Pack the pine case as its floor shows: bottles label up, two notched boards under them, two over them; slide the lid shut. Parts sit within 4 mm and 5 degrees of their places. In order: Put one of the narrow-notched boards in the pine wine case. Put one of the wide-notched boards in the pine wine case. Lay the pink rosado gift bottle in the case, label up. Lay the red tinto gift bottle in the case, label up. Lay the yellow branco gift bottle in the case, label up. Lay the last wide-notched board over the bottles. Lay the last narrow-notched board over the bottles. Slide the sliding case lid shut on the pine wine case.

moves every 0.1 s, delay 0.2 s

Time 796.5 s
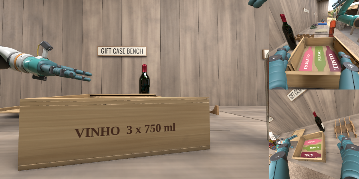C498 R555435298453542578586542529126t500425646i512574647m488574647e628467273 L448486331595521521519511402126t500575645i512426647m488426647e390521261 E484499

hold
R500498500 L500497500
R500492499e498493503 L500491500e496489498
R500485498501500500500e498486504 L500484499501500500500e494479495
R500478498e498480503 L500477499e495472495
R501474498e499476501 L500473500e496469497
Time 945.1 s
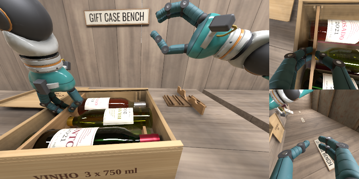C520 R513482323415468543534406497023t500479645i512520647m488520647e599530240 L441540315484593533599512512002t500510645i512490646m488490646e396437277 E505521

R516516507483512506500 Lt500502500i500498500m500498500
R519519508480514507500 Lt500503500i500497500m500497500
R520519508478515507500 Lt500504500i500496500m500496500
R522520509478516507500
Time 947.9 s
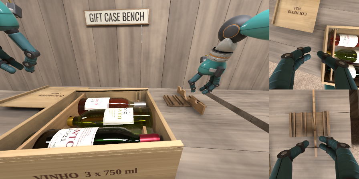C520 R572537350502594535600500495027t500477646i512522647m488522647e606483264 L418506315484593533598512512016t500517645i512484647m488483647e372432249 E505521

hold
hold
R500506502i500499500m500499500
R501514505t500505499i500495499m500496499
R502521507t500502500i500498500m500498500
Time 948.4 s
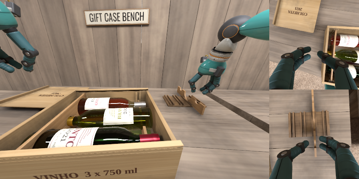C520 R572537351502594535600500494027t500477646i512522647m488522647e606483265 L417506315484593533598513512016t500517645i512484647m488483647e372433248 E505521

R502524509t500506498i500495498m500495498
R501523508t500499500i500501500m500500501
R501519507m500501500
R500513505t500498501
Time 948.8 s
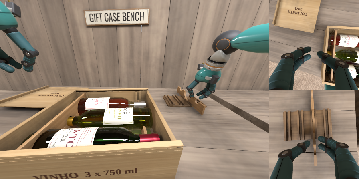C520 R572546354502594534600500494019t500482644i512517646m488518646e603487266 L417506315484593533598513512016t500517645i512484647m488483647e372433248 E505521

R500508503
R500504501
hold
hold
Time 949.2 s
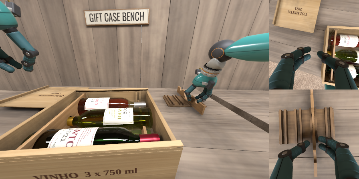C520 R572551356502594534600500494023t500479645i512519647m488520646e600490267 L417506315484593533598513512016t500517645i512484647m488483647e372433248 E505521

hold
Rt500505500i500495500m500496500 Lt500507500i500493500m500494500
hold
Rt500505500i500495500m500496500
Rt500505500i500495500m500495500
Rt500505500i500495500
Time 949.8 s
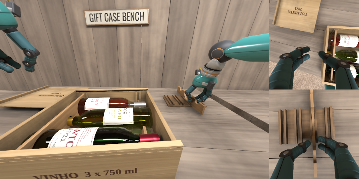C520 R572551356502594534600500494017t500483645i512516647m488517646e600491267 L417506315484593533598513512025t500522645i512479647m488480647e372433248 E505521

Rt500505500i500495500m500495500
R500501500t500505500i500495500m500495500
Rt500499500i500499500m500495500
Rt500504498i500496498m500498499
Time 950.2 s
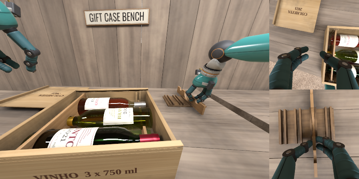C520 R572551356502594534600500494006t500488646i512511647m488512646e600491267 L417506315484593533598513512030t500524645i512477647m488477647e372433248 E505521

Rt500511495i500491496m500494497
Rt500518491i500487494m500489494
R500500500t500518491i500486494m500488494
hold
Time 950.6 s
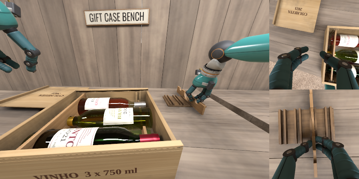C520 R572552356502594534600500494004t500489645i512510647m488510646e600491267 L417506315484593533598513512030t500524645i512477647m488477647e372433248 E505521

R500500500m500488495
R500501501
hold
hold
hold
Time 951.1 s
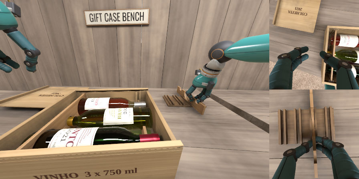C520 R572552356502594534600500494002t500490645i512510646m488510646e600491267 L417506315484593533598513512030t500524645i512477647m488477647e372433248 E505521

R500500500
hold
R500499500
hold
R500496501
R500493501
R500487500 L504501501500500499500
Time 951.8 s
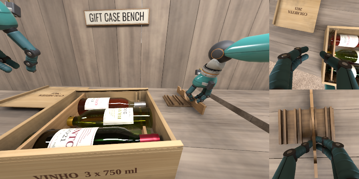C520 R572551356502594534600500494002t500490645i512510647m488510646e600491267 L417506315484593533598513512030t500524645i512477647m488477647e372433248 E505521

R500479500e504487501 L513503502500500496500
R499472499500499501500e506484499 L527505504500501491500
R497468496500500504500e508485497 L542507507500501486500
R494467492501500510500e512489492 L553509508501501483500
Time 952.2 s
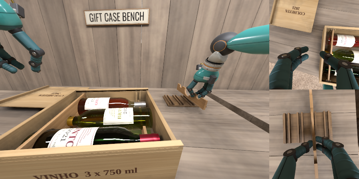C520 R572544356502594535600500494002t500490645i512510647m488510646e601487267 L422507315488594533599508512030t500524645i512477647m488477647e373432249 E505521

R489471487501500516500e517494486 L558511508501502482500
R486475484501500521500 L559510509501502480500
R484478481501501524500 L558509510500502480500e516505523
R482477481501501525500 L555505511500502479500e514506520
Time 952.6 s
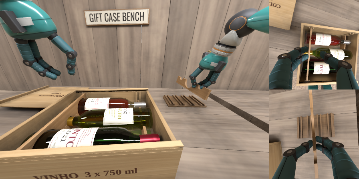C520 R567530351481591536597522495002t500490645i512510647m488510646e609483262 L449512319516593534597480509030t500524645i512477647m488477647e381432260 E505521

R482478480502500525500 L550499513501502477500
R483477480502500525500 L544492514501502475500
R483479479501500525500 L539489516501502474500
R483478480502500525500 L537487517501503473500
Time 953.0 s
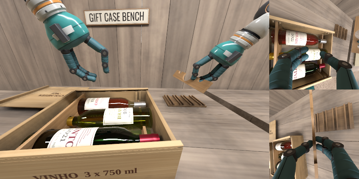C520 R560521343453580539585552495002t500490645i512510647m488510646e615485254 L469512324543584533588453507030t500524645i512477647m488477647e385435267 E505521

R482479480502500525500 L537486517501503473500
R483479480501500525500 L536486518501502473500
R482479480501500525500 L537486518501502473500
R482480479502500525500 L537487517501502474500
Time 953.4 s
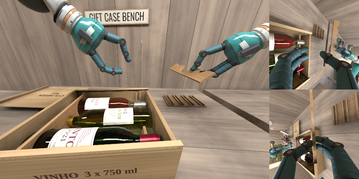C520 R552511334428556540560580497002t500490645i512510647m488510646e621492244 L487505331573561531563422503030t500524645i512477647m488477647e385446272 E505521

R482479479502500526500 L538487517501502474500
R483480481502500525500 L537486517501502474500
R483481482501500523500 L536487516501501475500
R485484484501500519500 L529490514501501479500
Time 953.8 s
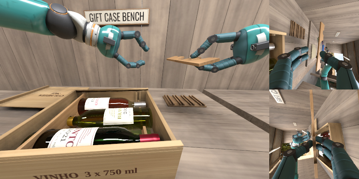C520 R543501325412525542526596499002t500490645i512510647m488510646e622502234 L504499338592528528529404501030t500524645i512477647m488477647e387471280 E505521

R490489489501500514500 L521493509501501484500
R495494494501500508500 L512496505501500491500
R497498497
L501499500500500499500
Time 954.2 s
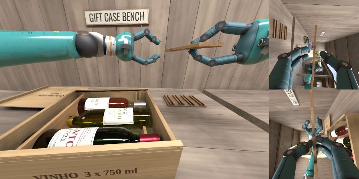C520 R538494319409501542502600500002t500490645i512510647m488510646e619514229 L515494344596502527502400500030t500524645i512477647m488477647e399499282 E505521

hold
hold
hold
hold
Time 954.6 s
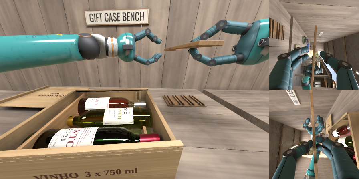C520 R537494319409500542500600501002t500490645i512510647m488510646e618516228 L516494344596500527500400500030t500524645i512477647m488477647e401501281 E505521

hold
L506500501501500501500t500499500i500502500m500501500
L512500503t500493498i500506498m500506498
L519499504501499501500t500499500i500502500m500502500
L523500505t500493498i500506498m500506498
L522499506500500501500t500500501i500500501m500500501
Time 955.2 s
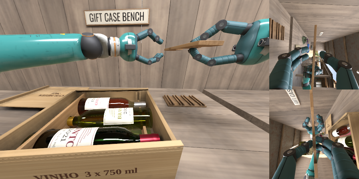C520 R537494319409500542501600501002t500490645i512510647m488510646e618516228 L518494344596501527501400499026t500522645i512479646m488479646e403501283 E505521

L518501505t500496499i500504499m500503499
Rt500516492i500485493 L512500503t500503501i500498501m500498501
L507500502t500502501
L503500501i500498501
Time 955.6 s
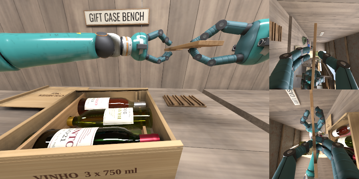C520 R537494319409500542501600501002t500490645i512510647m488510646e618515228 L527494347596502527502400499019t500519644i512482646m488482646e411499286 E505521

hold
hold
Lt500496500i500504500m500504500
L500500500t500495500i500505500
Lt500495500i500505500m500505500
